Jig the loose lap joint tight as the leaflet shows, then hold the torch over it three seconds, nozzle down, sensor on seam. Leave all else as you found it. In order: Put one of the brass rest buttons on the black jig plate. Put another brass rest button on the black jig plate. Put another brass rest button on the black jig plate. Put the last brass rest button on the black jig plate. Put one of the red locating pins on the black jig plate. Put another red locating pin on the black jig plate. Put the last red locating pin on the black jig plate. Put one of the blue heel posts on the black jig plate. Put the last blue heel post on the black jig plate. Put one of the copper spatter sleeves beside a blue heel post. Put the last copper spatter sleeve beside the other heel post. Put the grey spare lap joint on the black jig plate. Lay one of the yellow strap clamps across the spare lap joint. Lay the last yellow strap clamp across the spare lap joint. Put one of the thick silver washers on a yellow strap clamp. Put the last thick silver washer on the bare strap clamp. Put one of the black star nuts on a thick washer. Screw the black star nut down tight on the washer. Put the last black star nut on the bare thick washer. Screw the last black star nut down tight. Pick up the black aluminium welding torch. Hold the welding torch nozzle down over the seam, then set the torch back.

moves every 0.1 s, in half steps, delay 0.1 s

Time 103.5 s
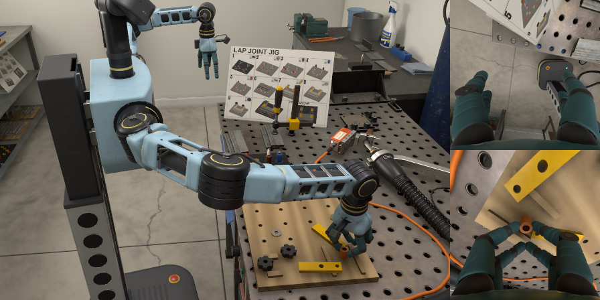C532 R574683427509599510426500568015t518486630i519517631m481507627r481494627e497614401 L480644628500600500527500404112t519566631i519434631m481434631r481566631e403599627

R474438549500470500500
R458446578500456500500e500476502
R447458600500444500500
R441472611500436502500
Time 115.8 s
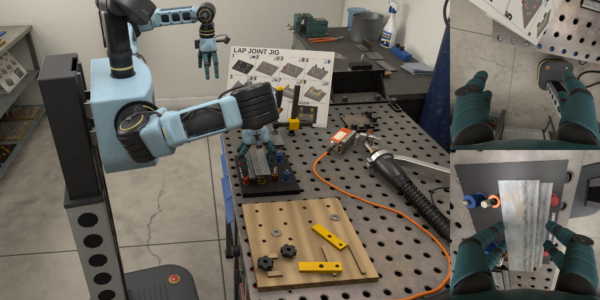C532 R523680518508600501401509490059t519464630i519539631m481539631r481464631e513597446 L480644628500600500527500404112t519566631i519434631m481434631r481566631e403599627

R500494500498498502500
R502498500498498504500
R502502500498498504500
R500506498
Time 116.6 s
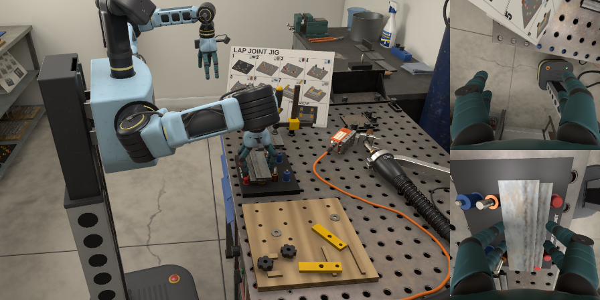C532 R523684518506600500401506489059t519464630i519539631m481539631r481464631e514599447 L480644628500600500527500404112t519566631i519434631m481434631r481566631e403599627

R494494502500500500500
R494492500
hold
hold
hold
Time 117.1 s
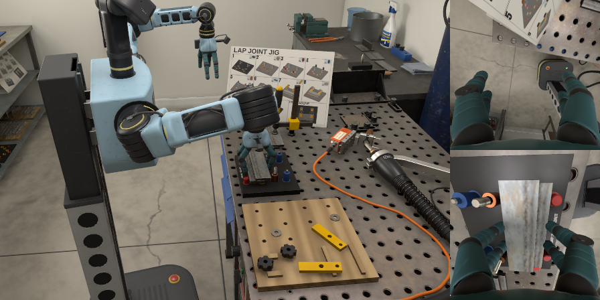C532 R523684518506600500401506489059t519464630i519539631m481539631r481464631e514599448 L480644628500600500527500404112t519566631i519434631m481434631r481566631e403599627

R498500498t500516497i500470493m500471493r500526494
Rt500505499i500489499m500490499r500509499
Rt500499500i500501500m500501500r500499500
Rt500497500i500503500m500503500r500497500
Rt500496500i500505500m500505500r500496500
Rt500491500i500508500m500508500r500492500
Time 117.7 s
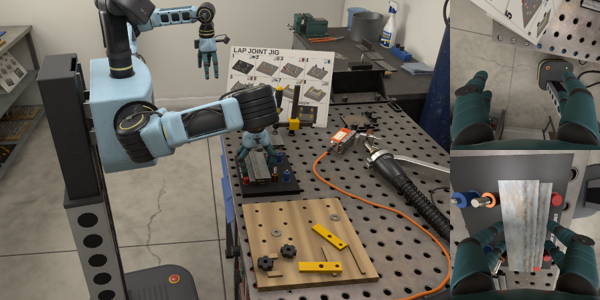C532 R522684518507600500401507489064t519462630i519542631m481541631r481461631e514599448 L479644628500600500527500404112t519566631i519434631m481434631r481566631e403599627

Rt500493501i500505500m500505500
R498498496i500501500m500501500r500496500
R498494496
R498474496t500501500
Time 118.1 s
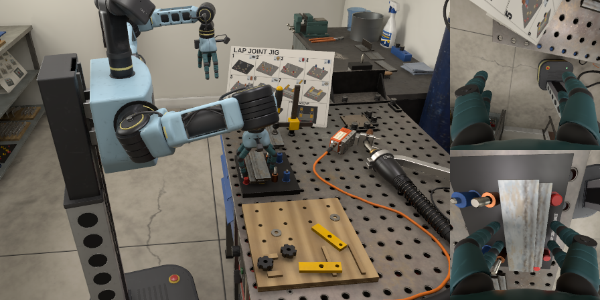C532 R522684518506600500401506489077t519454631i519547631m481547631r481454631e514599448 L479644628500600500527500404112t519566631i519434631m481434631r481566631e403599627

R500450492500498500500
R509434476500494500500
R520432457500490502500t500505500i500495500m500495500r500506500
R535446428500486502500t500512500i500489500m500489500r500512500
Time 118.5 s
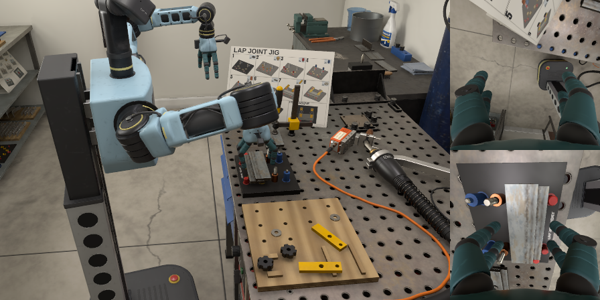C532 R523678517506600500401506488076t519454631i519546631m481546631r481454631e513596445 L479644628500600500527500404112t519566631i519434631m481434631r481566631e403599627

R548464404500482502500t500512500i500489500m500489500r500512500
R557482388498480502500t500512500i500489500m500489500r500512500
R561496383498478504500t500505500i500488500m500489500r500510500e476514411
R561502381498476504500t500505500i500495500m500495500r500505500
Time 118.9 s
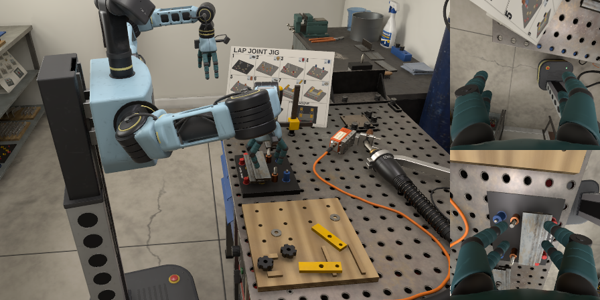C532 R530670503505600501402505479052t519467631i519535631m481535631r481466631e510596430 L479644628500600500527500404112t519566631i519434631m481434631r481566631e403599627

R561504381498476502500t500504500i500495500m500495500r500504500
R562504379498476502500t500508498i500490497m500489497r500511497
R562506379498476502500t500501499i500498499m500498499r500502499
R562506379498474502500t500499500i500499500m500501500r500499500
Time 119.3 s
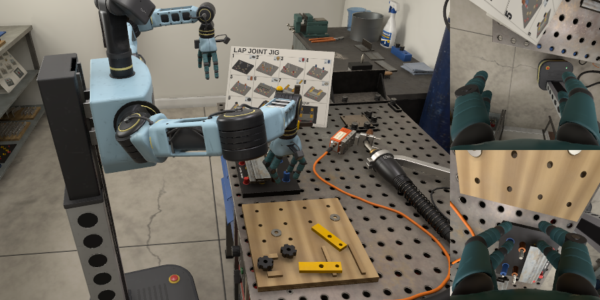C532 R541671484503600501406503465036t519474631i519527631m481527631r481474631e505599416 L479644628500600500527500404112t519566631i519434631m481434631r481566631e403599628

R562506379496474502500t500498501i500502501m500503501e474518457
R561506381496476502500e478516465
R561506383496478502500e481514473
R557506390498482500500e487514479
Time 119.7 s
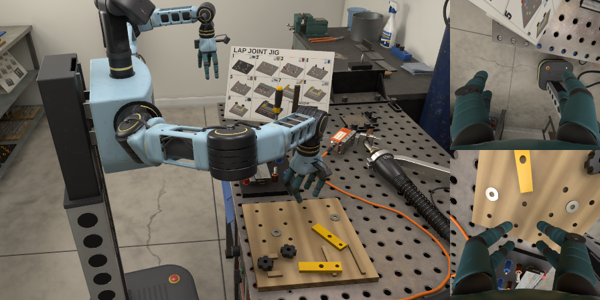C532 R552672463501600501413501451036t519473631i519526631m481527631r481474631e500603407 L479644628500600500527500404112t519566631i519434631m481434631r481566631e403599627

R551510400498484500500
R537520426498488500500
R524528451
R511524474
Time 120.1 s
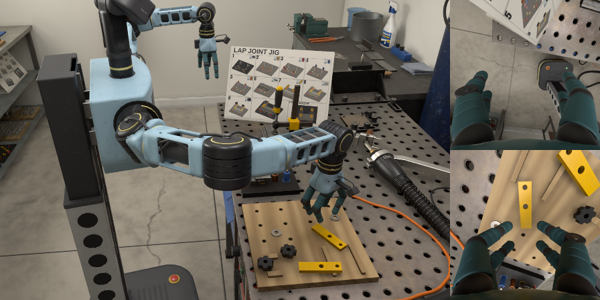C532 R561673447500600501418501443036t519473631i519526631m481527631r481474631e498606404 L479644628500600500527500404112t519566631i519434631m481434631r481566631e403599628

hold
hold
hold
hold
